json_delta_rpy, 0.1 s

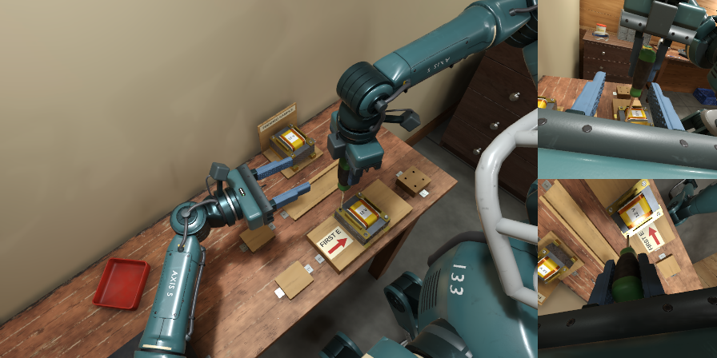R 371 -16 226, -1 0 -100, -93 37 0, 29. L 423 78 246, -19 -98 -4, -98 19 0, 56. Base. Camera 143 298 787, 47 -28 -84, -61 -78 -9

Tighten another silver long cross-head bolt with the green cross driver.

{"right": {"position": {"x": 1.1, "y": 0.2, "z": 2.0}, "rotation": {"roll": -0.1, "pitch": 0.0, "yaw": 6.5}, "grip": 0.00}}
